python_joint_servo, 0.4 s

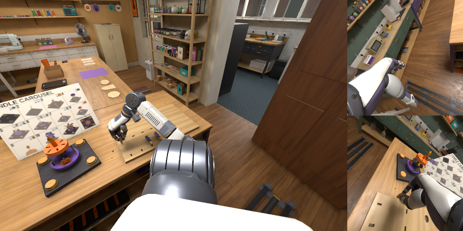R joints -6 42 41 103 73 -94 -44, 404 -511 123, 3 2 -100, 85 52 4, 0, tips 15 36 124, 16 56 125, 6 44 65, -10 41 57, -22 40 52. L joints 58 55 -31 112 58 -97 35, 555 313 301, 0 0 -100, -100 0 0, 96, tips 15 12 123, 21 -106 124, 4 -106 125, -13 -107 122, -28 -104 102. Torso joints 765. Base. Head -81 37. Camera 65 -86 630, 13 -78 -61, -99 -16 0
right.servo_j([-0.107, 0.739, 0.714, 1.796, 1.268, -1.643, -0.764])
right.gripper.move(0.000)
right.move_thumb(0.015, 0.036, 0.124)
right.move_index(0.016, 0.056, 0.125)
right.move_middle(0.006, 0.044, 0.065)
right.move_ring(-0.010, 0.041, 0.057)
right.move_little(-0.022, 0.040, 0.052)
left.servo_j([1.015, 0.967, -0.544, 1.948, 1.013, -1.685, 0.619])
left.gripper.move(0.096)
left.move_thumb(0.015, 0.012, 0.123)
left.move_index(0.021, -0.106, 0.124)
left.move_middle(0.004, -0.106, 0.125)
left.move_ring(-0.013, -0.107, 0.122)
left.move_little(-0.028, -0.104, 0.102)
torso.move(0.765)
base.move(0.000, 0.000, 0.000)
head.move(-1.408, 0.651)

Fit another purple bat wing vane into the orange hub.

right.servo_j([0.219, 0.771, 0.378, 1.811, 0.948, -1.549, -0.242])
right.move_thumb(0.016, 0.049, 0.120)
right.move_index(0.018, 0.043, 0.120)
right.move_middle(0.006, 0.045, 0.063)
right.move_ring(-0.010, 0.043, 0.055)
right.move_little(-0.022, 0.042, 0.050)
left.servo_j([1.015, 0.967, -0.543, 1.948, 1.015, -1.684, 0.618])
head.move(-1.406, 0.652)
